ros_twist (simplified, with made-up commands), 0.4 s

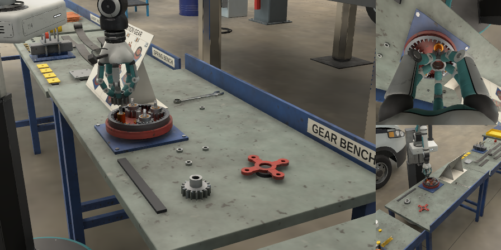R 399 -4 148, 1 0 -100, -21 98 0, 29, tips 0 -23 146, 21 -7 146, 14 18 146, -13 18 146, -21 -8 146. Base. Camera 846 -1333 584, -17 92 -37, 98 17 -2

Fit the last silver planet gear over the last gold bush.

twist: {linear: {x: 0.002, y: 0.000, z: -0.065}, angular: {x: 0.01, y: 0.02, z: -0.02}}
gripper: {position: 0.014}
thumb: {thumb_x: 0.000, thumb_y: 0.000, thumb_z: 0.000}
index: {index_x: 0.000, index_y: 0.000, index_z: 0.000}
middle: {middle_x: 0.000, middle_y: 0.000, middle_z: 0.000}
ring: {ring_x: 0.000, ring_y: 0.000, ring_z: 0.000}
little: {little_x: 0.000, little_y: 0.000, little_z: 0.000}
cmd_vel: {linear: {x: 0.000, y: 0.000}, angular: {z: 0.000}}
